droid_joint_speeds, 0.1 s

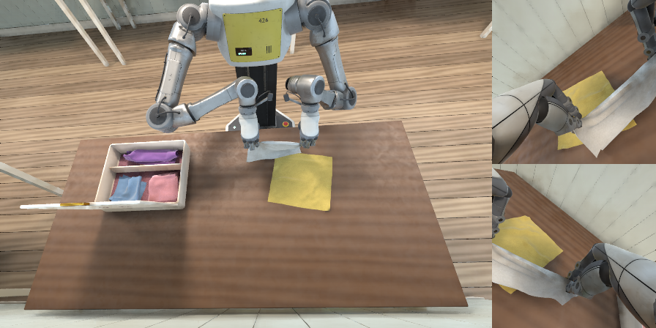R joints 60 33 -73 137 32 -111 101, 487 -20 143, -1 0 -100, 100 -1 -1, 0, tips 17 42 135, 26 53 135, 7 54 137, -11 51 132. L joints 21 27 -33 143 12 -115 51, 482 177 125, -1 0 -100, -100 0 1, 0, tips 17 -43 135, 23 -57 136, 7 -54 136, -11 -51 131. Torso joints 714. Base. Camera 997 13 999, -44 -7 -89, 1 100 -9

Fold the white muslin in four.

[0.16, 0.22, 0.10, -0.16, 0.21, 0.29, -0.15, 1.00, 0.000, 0.000, 0.000, 0.000, 0.000, 0.000, 0.000, 0.000, 0.000, 0.000, 0.000, 0.000, 0.42, 0.18, -0.04, -0.17, 0.40, 0.00, 0.31, 1.00, 0.000, 0.000, 0.000, 0.000, 0.000, 0.000, 0.000, 0.000, 0.000, 0.000, 0.000, 0.000, -0.003, 0.000, 0.000, 0.00]
